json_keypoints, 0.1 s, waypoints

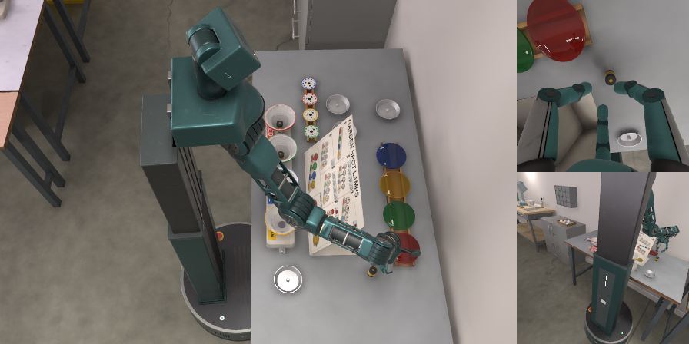R 498 -191 115, 0 2 -100, -74 -67 -1, 40, tips 0 -28 152, 24 14 153, -25 14 153. Base. Camera 102 -703 1741, 1 47 -88, 100 -8 -3
{"arm": {"points": [497.3, -192.9, 235.3, 519.9, -170.9, 115.7, 475.4, -211.2, 115.0], "thumb": [0.0, -28.3, 152.2], "index": [24.5, 14.1, 152.8], "middle": [-24.5, 14.2, 152.7]}, "base": [0.0, 0.0, 0.000]}

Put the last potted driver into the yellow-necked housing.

{"arm": {"points": [488.0, -203.3, 206.1, 510.6, -184.3, 86.1, 465.0, -222.4, 86.2], "thumb": [0.0, -28.4, 152.2], "index": [24.7, 13.9, 152.7], "middle": [-24.7, 14.0, 152.6]}, "base": [0.2, 0.0, 0.000]}
